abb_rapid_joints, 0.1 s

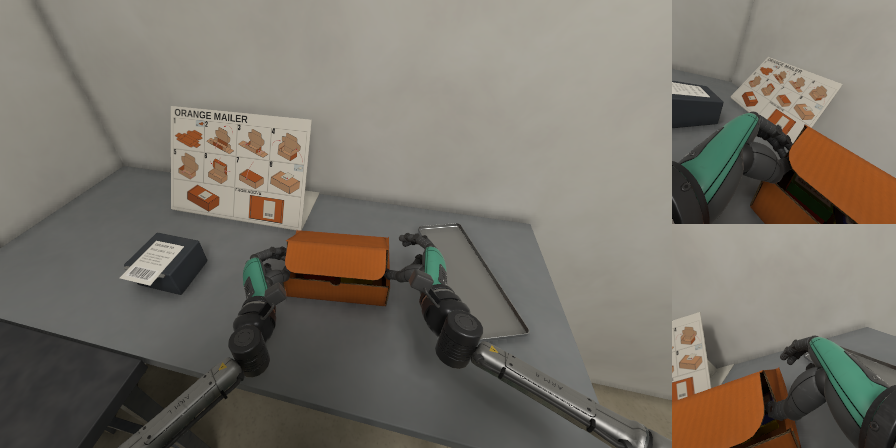R joints 8 46 -43 116 -40 -47 141, 504 -145 966, 69 53 -49, 70 -65 29, 69, tips 15 5 124, 23 89 126, 7 89 125, -10 40 66, -21 39 60. L joints 7 27 -42 102 -59 -43 149, 526 84 942, 76 -54 -37, -64 -71 -28, 2, tips 19 -37 123, 25 -57 126, 7 -51 125, -10 -43 56, -22 -42 51. Torso joints 358. Base. Head -2 40. Camera 98 -4 1423, 74 -3 -67, -4 -100 0
T_ROB_R: MoveAbsJ [7.8,46.1,-43.4,115.7,-40.0,-46.6,141.2], vmax, fine, tool0;
T_ROB_R: g_MoveTo 68.6;
T_ROB_R: Set_thumb [15.3,4.9,124.4];
T_ROB_R: Set_index [23.3,88.5,125.7];
T_ROB_R: Set_middle [6.6,88.6,125.5];
T_ROB_R: Set_ring [-10.1,39.9,66.0];
T_ROB_R: Set_little [-21.2,38.9,59.8];
T_ROB_L: MoveAbsJ [6.8,26.8,-42.3,102.2,-58.6,-43.3,148.9], vmax, fine, tool0;
T_ROB_L: g_MoveTo 2.1;
T_ROB_L: Set_thumb [19.1,-36.8,123.4];
T_ROB_L: Set_index [24.6,-56.8,126.2];
T_ROB_L: Set_middle [7.4,-50.9,125.2];
T_ROB_L: Set_ring [-10.0,-42.9,55.6];
T_ROB_L: Set_little [-21.9,-42.1,51.2];
Set_torso [358.0];
Set_base [0.0,0.0,0.0];
Set_head [-2.4,40.1];

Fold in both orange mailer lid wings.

T_ROB_R: MoveAbsJ [11.6,54.4,-44.1,119.7,-26.1,-45.1,130.5], vmax, fine, tool0;
T_ROB_R: g_MoveTo 68.3;
T_ROB_R: Set_thumb [15.1,4.9,124.4];
T_ROB_R: Set_index [23.4,88.4,125.7];
T_ROB_R: Set_middle [6.3,88.9,125.3];
T_ROB_R: Set_ring [-10.2,39.9,65.9];
T_ROB_R: Set_little [-20.9,38.8,59.9];
T_ROB_L: MoveAbsJ [6.8,27.1,-42.4,102.2,-58.2,-42.7,148.8], vmax, fine, tool0;
T_ROB_L: g_MoveTo 0.0;
T_ROB_L: Set_thumb [17.9,-56.0,116.1];
T_ROB_L: Set_index [21.5,-43.7,121.1];
T_ROB_L: Set_middle [5.5,-41.2,119.9];
T_ROB_L: Set_ring [-10.1,-42.8,55.5];
T_ROB_L: Set_little [-21.4,-41.6,51.6];
Set_base [-0.1,0.1,0.0];
Set_head [-2.4,40.2];
